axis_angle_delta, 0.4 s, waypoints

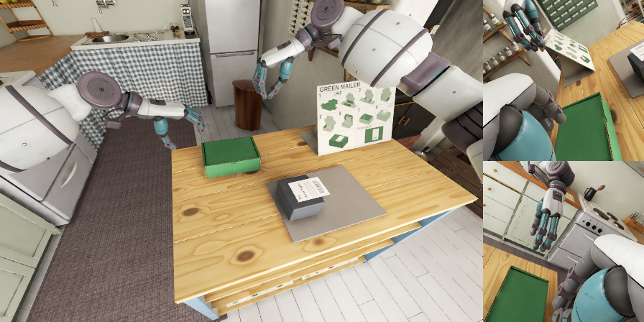R 784 -237 299, 2 16 -99, 19 97 16, 0, tips 22 50 151, 30 66 153, 6 69 154. L 734 56 197, 6 -24 -97, -25 93 -25, 87, tips 22 -4 153, 30 -112 155, 6 -112 155. Base. Head -13 45. Camera 222 -18 572, 69 -16 -71, -22 -97 0

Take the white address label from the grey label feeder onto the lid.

right position: 0.0 0.0 0.0; gripper: 0.5; thumb: -0.1 -0.5 0.2; index: 0.0 0.4 0.1; middle: 0.0 0.2 0.0
left position: 0.0 0.0 0.0; gripper: 8.7; thumb: 0.0 -0.1 0.0; index: 0.0 0.0 0.0; middle: -0.1 0.1 0.0
base: 0.0 0.0 0.0
head: -0.2 0.0
